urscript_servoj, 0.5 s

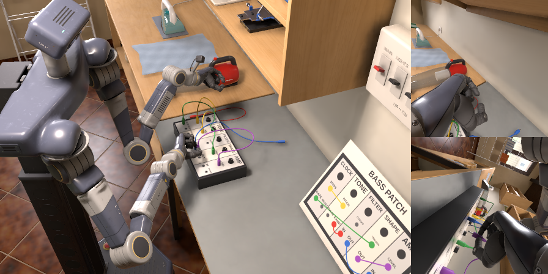R joints 36 42 -107 103 17 -15 -55, 408 142 957, 82 48 -32, -50 86 0, 0, tips 18 35 106, 19 55 108, 7 46 62, -10 43 55, -22 42 50. L joints -44 34 70 122 -31 -68 55, 504 366 1072, 78 -6 -62, -8 -100 0, 9, tips 18 -30 106, 18 -64 107, 6 -43 74, -10 -40 66, -21 -39 59. Torso joints 627. Base. Camera 490 -1014 2053, -4 74 -67, 100 2 -3
servoj([0.6300, 0.7273, -1.8593, 1.8033, 0.2899, -0.2686, -0.9522]) # right
rq_move(255) # right
set_thumb([0.018, 0.035, 0.106]) # right
set_index([0.019, 0.055, 0.108]) # right
set_middle([0.007, 0.046, 0.062]) # right
set_ring([-0.010, 0.043, 0.055]) # right
set_little([-0.022, 0.042, 0.050]) # right
servoj([-0.7751, 0.5947, 1.2188, 2.1367, -0.5447, -1.1795, 0.9675]) # left
rq_move(231) # left
set_thumb([0.018, -0.030, 0.106]) # left
set_index([0.018, -0.064, 0.107]) # left
set_middle([0.006, -0.043, 0.074]) # left
set_ring([-0.010, -0.040, 0.066]) # left
set_little([-0.021, -0.039, 0.059]) # left
set_torso([0.627])
set_base([0.000, 0.000, 0.0000])

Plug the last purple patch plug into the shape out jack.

servoj([0.6410, 0.7086, -1.8781, 1.7578, 0.2605, -0.2187, -0.9715]) # right
set_thumb([0.019, 0.046, 0.100]) # right
set_index([0.021, 0.045, 0.102]) # right
servoj([-0.7748, 0.5952, 1.2188, 2.1370, -0.5444, -1.1803, 0.9672]) # left
set_index([0.017, -0.064, 0.107]) # left
set_middle([0.006, -0.044, 0.074]) # left
set_ring([-0.010, -0.040, 0.065]) # left
set_base([0.000, 0.000, -0.0002])
